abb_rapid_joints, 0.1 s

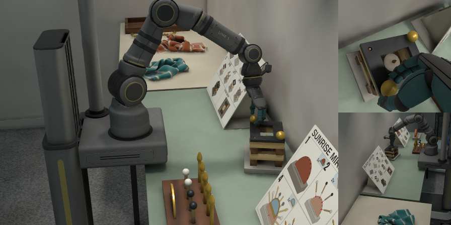R joints -24 24 -24 103 -9 53 87, 484 0 142, -6 34 -94, 19 -92 -34, 37, tips 13 15 105, 18 64 105, 3 64 106. Torso joints 555. Base. Camera 100 -1430 836, 6 91 -42, 100 -8 -3
MoveAbsJ [-24.5,24.1,-23.7,102.6,-9.2,52.7,86.9], vmax, fine, tool0;
g_MoveTo 36.9;
Set_thumb [13.0,14.6,104.6];
Set_index [17.5,64.1,105.3];
Set_middle [3.1,64.2,105.6];
Set_torso [555.2];
Set_base [0.0,0.0,0.0];

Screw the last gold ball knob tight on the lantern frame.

MoveAbsJ [-18.2,20.2,-17.6,107.0,-10.5,42.5,56.9], vmax, fine, tool0;
g_MoveTo 37.2;
Set_thumb [13.2,14.1,104.5];
Set_index [18.4,64.3,105.4];
Set_middle [3.1,64.1,105.6];
